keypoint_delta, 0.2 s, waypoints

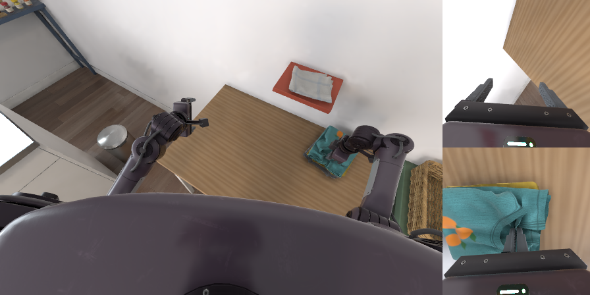R 506 664 303, 8 99 11, -61 14 -78, 3. L -116 485 404, 16 64 75, -6 77 -64, 100. Base. Camera 723, 0 88 47, 100 0 0

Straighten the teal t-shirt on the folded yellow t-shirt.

R500499500503500504497501496 L500500500 B500500500
